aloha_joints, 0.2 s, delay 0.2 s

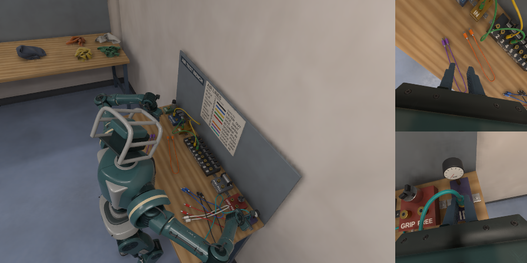R joints 86 64 -116 98 -144 33 -109, 570 -367 63, 69 0 -72, -2 -100 -1, 14. L joints 122 91 -97 132 -89 103 -112, 333 382 284, 25 14 -96, 46 -89 -1, 27. Torso joints 463. Base. Camera -125 -667 1344, 43 56 -70, 86 -50 13
[2.124, 1.580, -1.696, 2.310, -1.558, 1.792, -1.957, 0.24, 1.501, 1.124, -2.018, 1.703, -2.516, 0.571, -1.898, 0.12, 0.463, 0.000, 0.000, 0.000]

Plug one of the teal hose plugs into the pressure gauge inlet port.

[2.124, 1.579, -1.696, 2.309, -1.558, 1.792, -1.957, 0.24, 1.505, 1.125, -2.021, 1.702, -2.508, 0.564, -1.910, 0.24, 0.463, 0.000, 0.000, 0.000]
